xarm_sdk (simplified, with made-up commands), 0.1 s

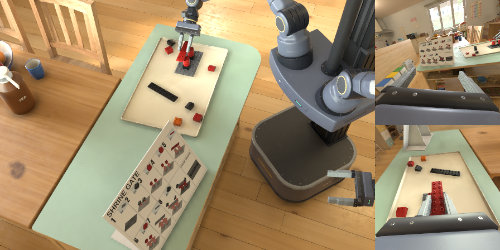R 458 -455 821, 58 56 -59, 69 -72 0, 31. L 385 479 986, 78 -61 -16, -62 -71 -33, 110. Base. Camera 979 804 2220, -20 -52 -83, -89 46 -7
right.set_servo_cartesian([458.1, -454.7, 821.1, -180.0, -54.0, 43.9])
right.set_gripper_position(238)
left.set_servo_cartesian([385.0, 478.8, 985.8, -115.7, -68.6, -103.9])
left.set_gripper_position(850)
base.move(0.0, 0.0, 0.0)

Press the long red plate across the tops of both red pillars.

right.set_servo_cartesian([441.7, -448.9, 813.5, -179.6, -54.1, 43.8])
right.set_gripper_position(0)
left.set_servo_cartesian([385.1, 478.8, 985.9, -115.6, -68.6, -104.0])
base.move(-0.1, 0.0, 0.0)
